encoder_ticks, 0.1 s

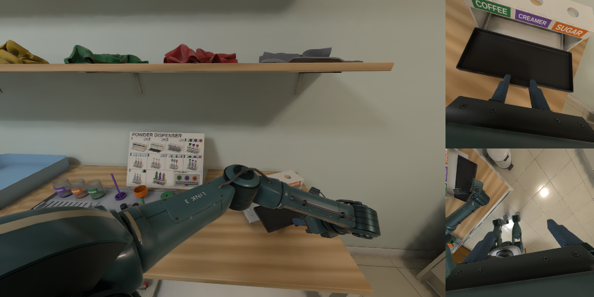R joints 155 38 -125 82 -45 108 -144, 404 -256 497, 0 0 -100, 0 -100 0, 110. L joints 81 -6 -102 59 53 -96 -58, 568 20 82, 40 50 -77, 79 -61 1, 39. Torso joints 415. Base. Head 34 27. Camera 105 51 554, 74 50 -45, 56 -83 0
3812,2480,627,2977,1541,3282,405,110,2965,1975,888,2717,2652,955,1385,39,415,0,0,2048,2437,2352

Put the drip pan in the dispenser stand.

3812,2479,627,2978,1542,3282,405,110,2952,1982,882,2692,2639,984,1369,28,415,0,0,2048,2437,2352
